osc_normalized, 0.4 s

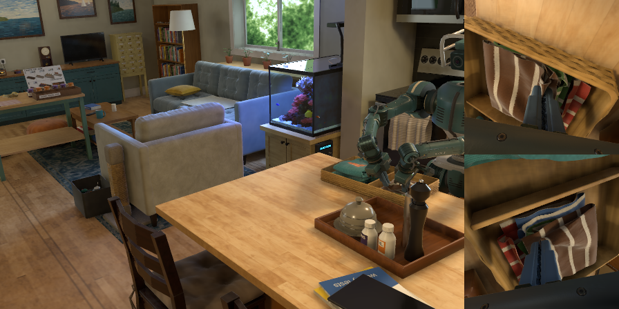R 541 -59 59, -40 21 -89, -91 -4 41, 2. L 533 25 57, -39 -22 -89, 91 2 -41, 3. Base. Camera 2132 935 843, -58 -74 -33, -78 63 -5

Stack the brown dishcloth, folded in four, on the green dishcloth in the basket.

[0.006, 0.001, 0.000, -0.004, 0.005, 0.001, 1.00, 0.000, 0.000, 0.000, 0.000, 0.000, 0.000, 1.00, 0.000, 0.000, 0.000]
